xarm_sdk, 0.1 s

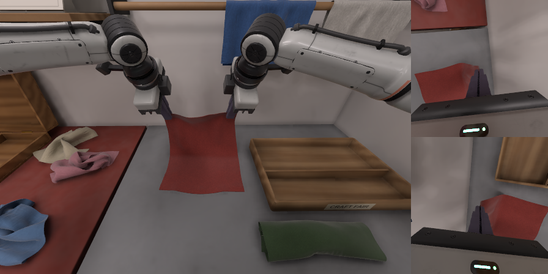R 618 -80 160, 54 7 -84, -84 0 -54, 2. L 616 121 157, 53 -7 -84, 85 0 53, 2. Base. Camera 157 0 412, 80 0 -60, 0 -100 0
right.set_servo_cartesian([617.5, -79.9, 159.5, -147.2, 3.3, -87.7])
right.set_gripper_position(13)
left.set_servo_cartesian([615.9, 121.3, 156.8, 147.7, 3.2, 88.0])
left.set_gripper_position(13)
base.move(0.0, 0.0, 0.0)

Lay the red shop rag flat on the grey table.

right.set_servo_cartesian([630.5, -79.3, 146.3, -147.7, 3.3, -87.7])
right.set_gripper_position(20)
left.set_servo_cartesian([627.8, 121.7, 144.0, 148.2, 3.2, 88.0])
left.set_gripper_position(20)
base.move(0.1, 0.0, 0.0)
